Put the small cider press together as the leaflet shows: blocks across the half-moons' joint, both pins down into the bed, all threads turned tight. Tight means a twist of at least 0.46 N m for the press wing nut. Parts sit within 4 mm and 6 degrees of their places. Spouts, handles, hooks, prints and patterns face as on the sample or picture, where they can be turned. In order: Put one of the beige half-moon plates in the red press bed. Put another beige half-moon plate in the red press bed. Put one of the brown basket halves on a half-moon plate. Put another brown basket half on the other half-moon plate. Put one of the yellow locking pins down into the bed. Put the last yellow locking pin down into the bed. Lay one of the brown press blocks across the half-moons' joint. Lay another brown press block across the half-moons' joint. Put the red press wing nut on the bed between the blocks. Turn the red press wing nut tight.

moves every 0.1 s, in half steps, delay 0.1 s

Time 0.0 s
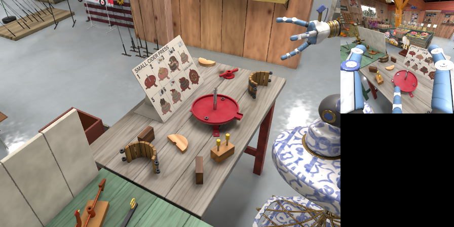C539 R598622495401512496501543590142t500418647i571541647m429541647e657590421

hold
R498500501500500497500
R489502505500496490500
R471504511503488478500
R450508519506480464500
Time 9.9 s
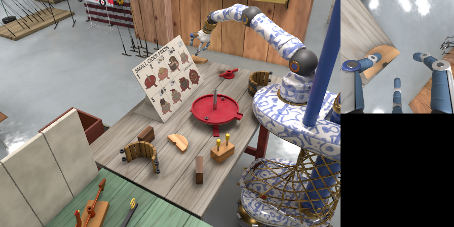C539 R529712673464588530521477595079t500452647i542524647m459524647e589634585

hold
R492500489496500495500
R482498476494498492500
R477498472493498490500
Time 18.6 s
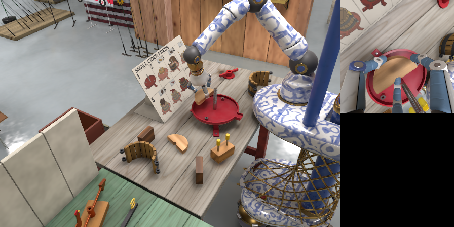C539 R524701534520593532597486479058t500465647i536521647m470517647e577599538

R500512483497484492500
R499504496499496498500
hold
R501498502
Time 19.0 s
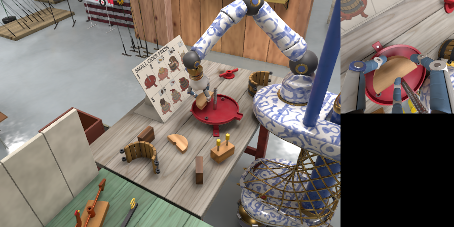C539 R524703530521592532598481490058t500465647i536521647m470517647e574602538

hold
hold
R507512500497498502500
R514524499494496505500
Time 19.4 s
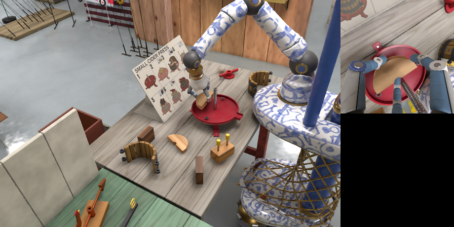C539 R525704531520593531598482490058t500465647i536521647m470517647e574602538

R514526499492496506500
R510526500494498505500
R504522499
R503516500498500501500
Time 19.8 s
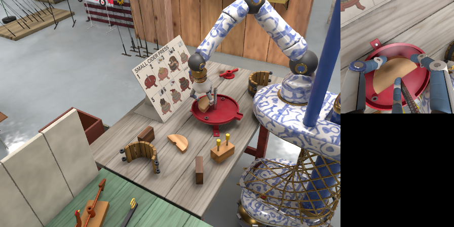C539 R527709530517594528599484493058t500465647i536521647m470517647e575601540

R503508500
hold
Rt500501500m501499500
Rt500502500m502499499
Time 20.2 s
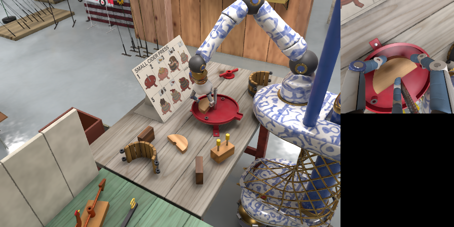C539 R527711530517595528599485493059t500464647i536521647m469518647e575602540

R500500500t500493500i502501500m496503500
Rt500487499m492504499
Rt500483498m490505499
Rt500494499m490506499
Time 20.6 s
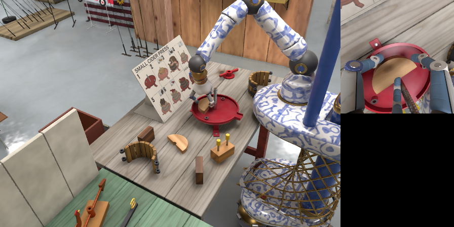C539 R527711530517595528599485493071t500454646i537522647m463520646e575602540

Rt500501501m494505500
Rt500506502m500504501
Rt500508503m507501503
Rt500505501m514498502
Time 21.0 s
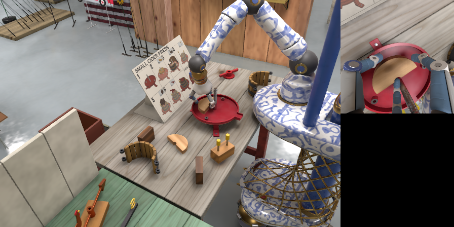C539 R527711530517595528599485493072t500459648i537522647m459523647e575602540

Rt500500499m516497501
Rt500497499m518495498
Rm511497497
Rt500498500m501499497
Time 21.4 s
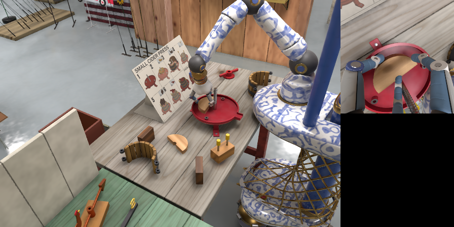C539 R527711530517595528599485493061t500458647i537522647m477518647e575602540

Rt500499499m489501497
R500498500499500498500m486498498
R498496501492500489500m482500499
R495492504485502479500t500501500m486503501
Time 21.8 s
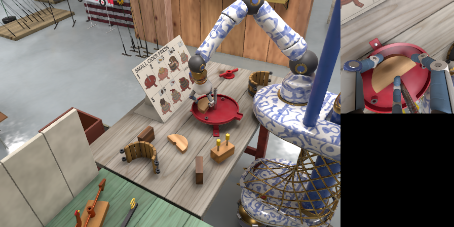C539 R527711530518595527598483493067t500457646i537522647m466517645e574602540

R492490503485506476500m498504502
R496494501491506484500m505503502
Rm507501501
Rt500499500
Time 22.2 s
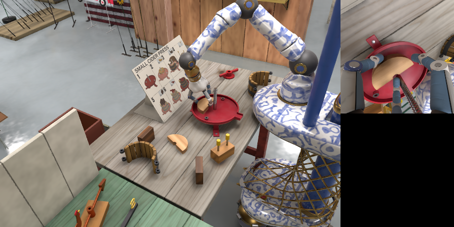C539 R526709531532593517595469492070t500457646i537522647m461521647e571608544

R500498500499504496500
R496494498496520488500
R492492496496534481500
R492494496499536481500
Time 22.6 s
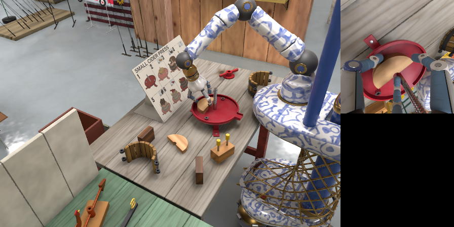C539 R526708530541591510590461480069t500457646i538522647m464521647e567612545

R498498494503528488500
R509498496504516495500
R518498494502508499500
R522500496
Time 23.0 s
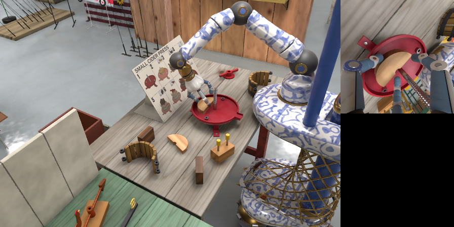C539 R527708529547588505584457467069t500457646i538522647m464521647e566614545

R518500494500502500500
R515498489
R511498485
R508500484500502500500
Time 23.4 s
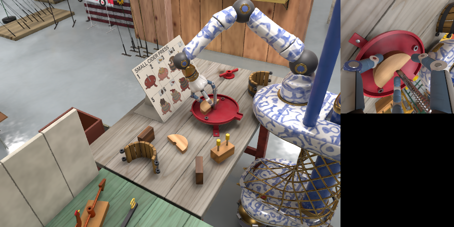C539 R531708526547588505583457465069t500456646i538522647m464521647e568612545

R505500486
R501500492
hold
hold
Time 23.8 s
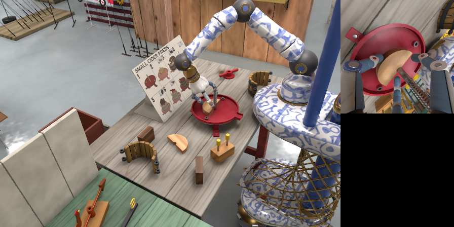C539 R531708524547588504583457465070t500456646i538522647m464521647e568611544

hold
hold
R497480502t500497500i503502500m495503500
R490462503501502502500t500496500i504502500
R462462493506508518500t500496500m495503500
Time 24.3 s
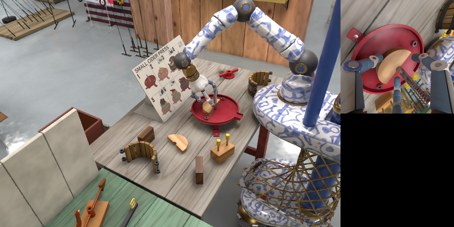C539 R530704525547588504583458464075t500454646i540523647m461522647e569610544

R436472480510516535500
R433484470507520547500
R442496461501520556500
R451504457498520558500
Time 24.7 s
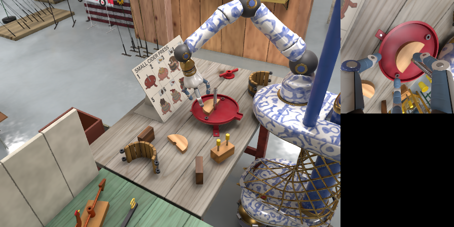C539 R516701519516599505586488451079t500452646i541524647m459524647e574602539

R457510448498520558500
R456516433502524553500
R457518418505528544500
R456522406513530525500
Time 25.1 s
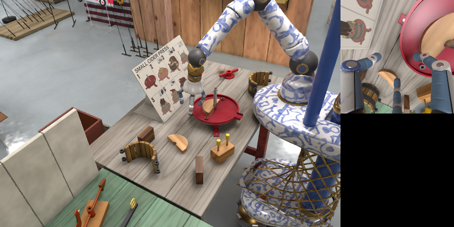C539 R505704505480598507575520437079t500452646i541524647m458524647e578596528

R456524403520532507500
R452528404524532499500
R452530411524530502500
R463530436518522507500
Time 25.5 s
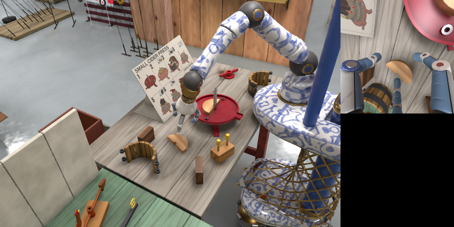C539 R496708487481595525560531426079t500452646i541524647m458524647e567604512

R476526461510514510500
R488516484
hold
hold
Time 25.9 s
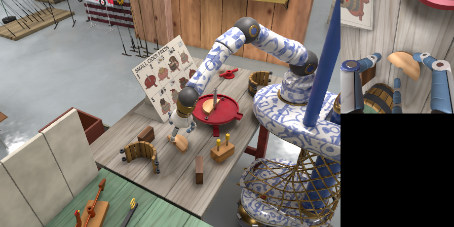C539 R491712480479592533551539423079t500452646i541524647m458524647e561614500

hold
R498516504498500501500
R495532506
R496536505
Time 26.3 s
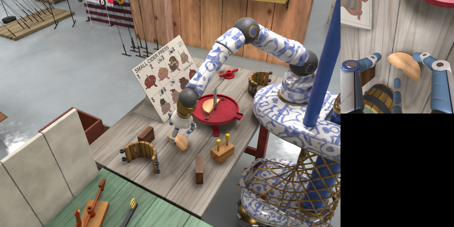C539 R490716481478592532551539423079t500452646i541524647m458524647e560615500

R500536503
R504534502
R505526504
R504514502
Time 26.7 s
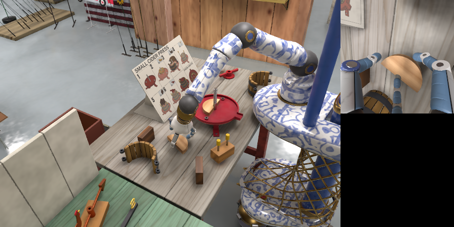C539 R491723481478592532551539423079t500452646i541524647m458524647e558618499

hold
hold
hold
Rt500507500i488493500m512493500
hold
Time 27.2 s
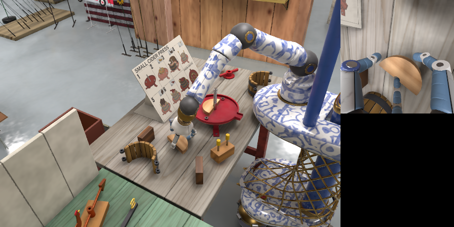C539 R491724481478592532551539423075t500454646i539522647m461523647e558619499

Rt500505500
Ri495497499
Ri494497498m506498499
Ri491497498m509497499
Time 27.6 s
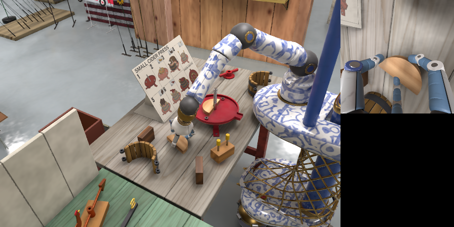C539 R491724481478592532551539423060t500458646i532517647m468518647e558619499

Ri489498498m511496498
Ri488499497m513496497
Ri486499497m514497496
Ri485500497m516497496
